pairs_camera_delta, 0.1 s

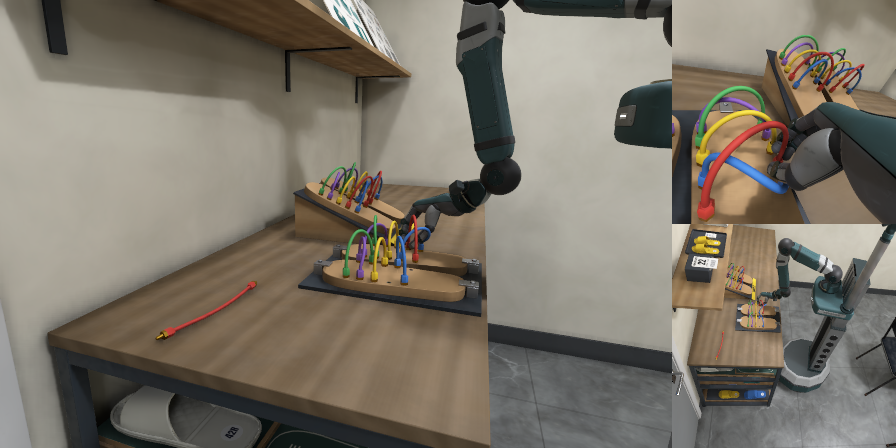R 168 39 908, -46 88 14, -45 -36 82, 12, tips 16 36 123, 24 62 125, 6 63 125. Base. Camera 307, 1 -97 -25

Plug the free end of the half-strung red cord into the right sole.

position x=+1 y=+1 z=+0 rotation rx=+0.0 ry=-0.1 rz=+0.0 grip=+11 thumb thumb_x=-1 thumb_y=-9 thumb_z=+1 index index_x=-1 index_y=+1 index_z=+0 middle middle_x=+0 middle_y=+1 middle_z=+0
